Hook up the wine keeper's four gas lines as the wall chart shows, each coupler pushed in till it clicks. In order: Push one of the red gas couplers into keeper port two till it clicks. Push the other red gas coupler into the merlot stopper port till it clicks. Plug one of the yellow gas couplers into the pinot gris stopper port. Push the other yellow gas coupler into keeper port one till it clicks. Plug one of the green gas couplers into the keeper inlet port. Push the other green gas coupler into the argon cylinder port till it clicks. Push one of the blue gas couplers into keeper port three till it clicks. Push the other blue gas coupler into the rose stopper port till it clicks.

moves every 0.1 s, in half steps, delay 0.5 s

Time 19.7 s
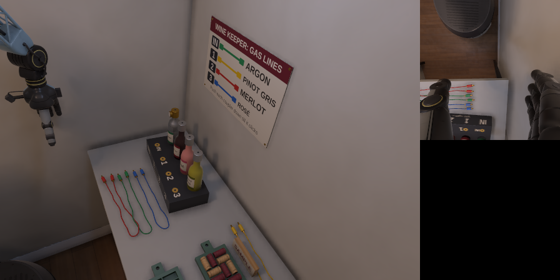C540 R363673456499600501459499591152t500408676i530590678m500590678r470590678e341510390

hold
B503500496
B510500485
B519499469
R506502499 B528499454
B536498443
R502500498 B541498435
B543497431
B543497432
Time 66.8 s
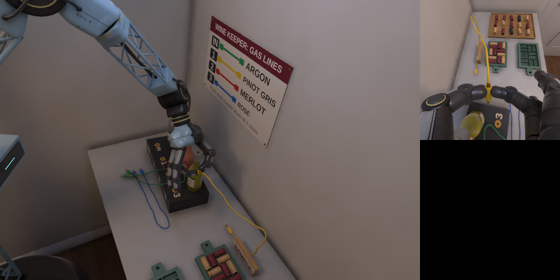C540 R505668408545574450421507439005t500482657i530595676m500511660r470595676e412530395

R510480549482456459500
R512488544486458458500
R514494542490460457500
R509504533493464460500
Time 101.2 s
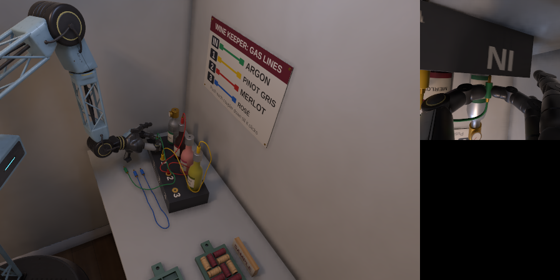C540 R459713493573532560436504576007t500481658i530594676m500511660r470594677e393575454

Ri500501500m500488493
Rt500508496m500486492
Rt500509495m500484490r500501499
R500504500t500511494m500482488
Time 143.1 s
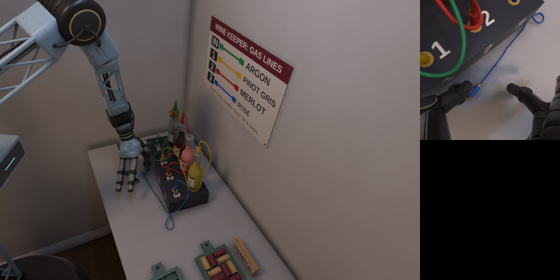C540 R448728449531592476466487407066t500454672i530624657m500544673r470623659e422557419

R481506491507508509500
R473506485511514518500
R468506482513518525500
R465506479517524531500
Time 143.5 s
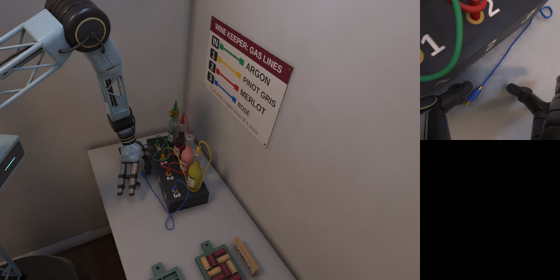C540 R449731449531592476465488407065t500455671i530624657m500544673r470623659e422560421

R465506479517526533500
R470506481517524531500
R477502486514520527500t500503497m500498497r500502498
R488490493509512518500t500504499i500499501m500495499r500501499
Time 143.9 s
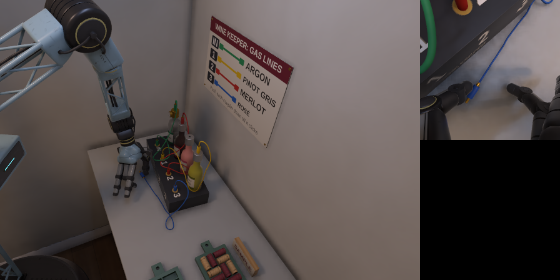C540 R444731447520596481458491410067t500454671i530624657m500544673r470623659e427558414

R499476504505504509500t500508498i500494505m500489498r500498501
R505472517508504508500t500513497i500493506m500481496r500496503
R506480523511508511500t500500498i500502499m500502498r500503497
R508494523514508513500t500500494m500504494r500507494
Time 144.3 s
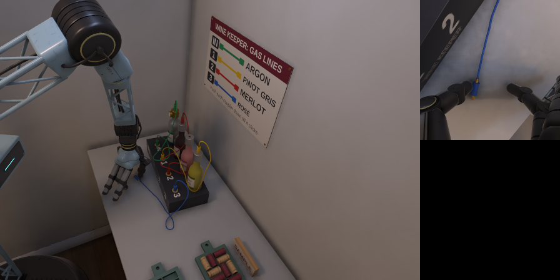C540 R438731445499600491445492417066t500454671i530624657m500543673r470623659e437559397

R506500521513506511500t500500490m500505491
Rt500506491m500496491
R501502502503502503500t500507494m500491495
Rt500506498m500492498
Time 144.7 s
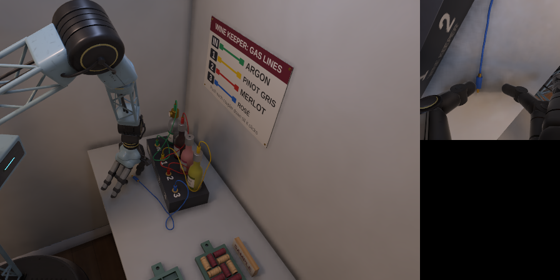C540 R438727447492600497441493419042t500464668i530620661m500529669r470616664e441559388

R500500500t500505500m500496500
Rt500502502m500499500
Rt500499501i500497503m500491497r500498501
R500502500t500503501i500501500m500498500r500500499
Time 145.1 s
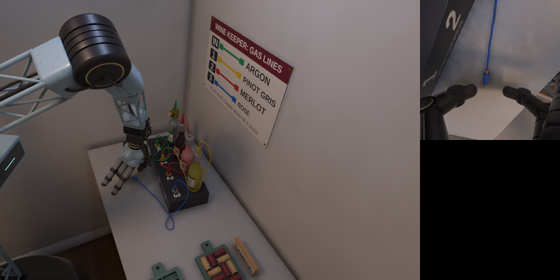C540 R439727450488599503439495421042t500466658i530624657m500531661r470624657e445562382

R503508497499502498500t500501499r500501499
R507516496499506498500t500506498i500499500m500497499r500502498
R511520495499508498500t500501499i500500499m500499500r500505496
R511524495499506498500i500501499m500499500
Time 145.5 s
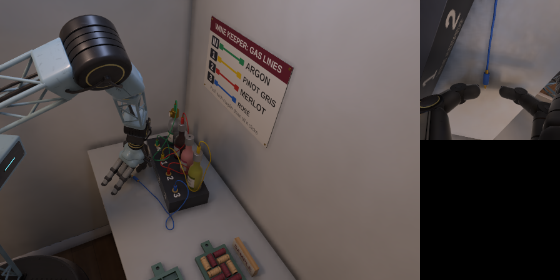C540 R439727450487599503439495421033t500470658i530624657m500526660r470624658e445563382

R507522496499504498500t500503499i500502498m500494498r500502498
R504520499t500501501i500505496m500501501r500503497
R504518499t500502500m500498500r500502498
R502518499t500501501m500504502r500505496
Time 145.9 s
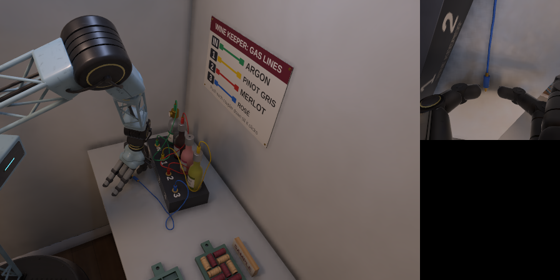C540 R440729450488599503437495423025t500473657i530621661m500522659r470621661e445564383

R500516500m500502501
R498514501
Rr500501499
Ri500502498
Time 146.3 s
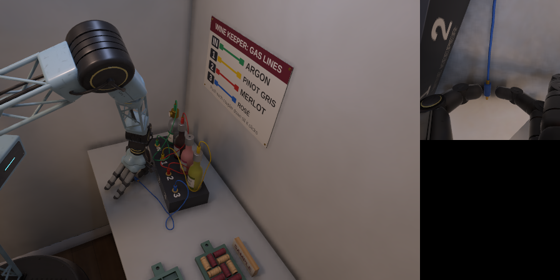C540 R441734449489599503435495424023t500474658i530622660m500521659r470621661e446567385

Rt500503501m500496500
Rt500504501m500495500
hold
Rt500503501m500495500
